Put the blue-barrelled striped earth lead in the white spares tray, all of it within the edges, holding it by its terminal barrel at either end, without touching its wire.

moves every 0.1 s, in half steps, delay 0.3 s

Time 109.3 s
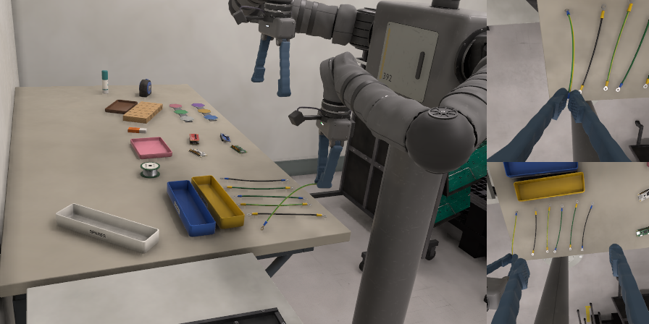C523 R523573543500600500458500591124e505531621 L556616505499600500485500599002e581557426

L368484456498528511500e486524517
L364502455498530511500e485540522
L363512453498528511500e482548527
L363518453496528513500e478552535
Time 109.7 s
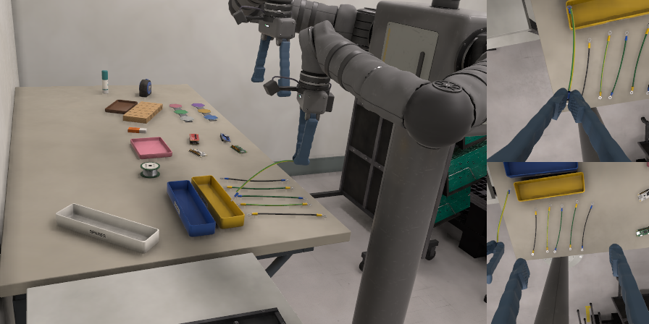C523 R523573543500600500458500591124e505531621 L539603500496600499498500600002e579550427

L364520455496528513500e476552540
L366520453496530513500e473550546
L364518452496530513500e469546553
L363518453495528514500
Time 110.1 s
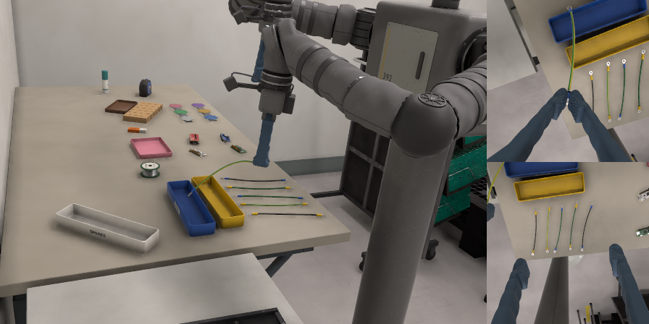C523 R523573543500600500458500591124e505531621 L516603493491600500515501599002e575556431

L364520455495528514500
L364520455495528514500
L364520455496528513500
L364518455496526513500
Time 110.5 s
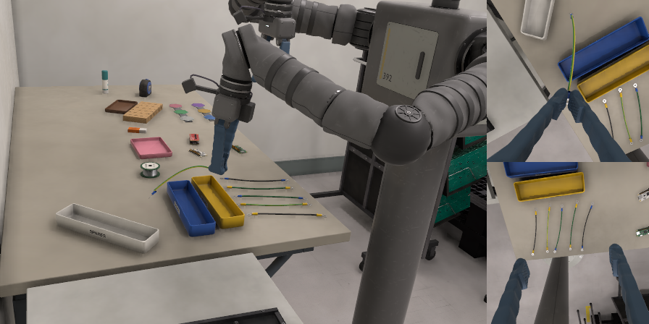C523 R523573543500600500458500591124e505531621 L493606485486599501532504595002e570563440

L370518457496522513500
L390516462495516511500
L414512469
L446506479496504507500
